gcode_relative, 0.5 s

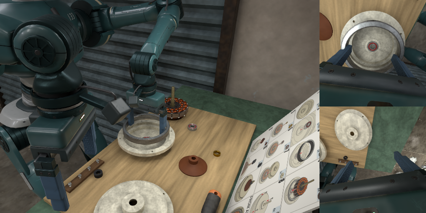R 503 -294 1039, -1 -1 -100, 43 -90 1, 110. L 411 41 901, 0 0 -100, -100 -1 0, 108. Base. Camera 759 -464 1318, -44 75 -49, 86 51 0

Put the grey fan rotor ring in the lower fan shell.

T2 G91 G1 X0.3 Y-0.8 Z-24.6 A-0.5 B0.0 C0.0 S110.0
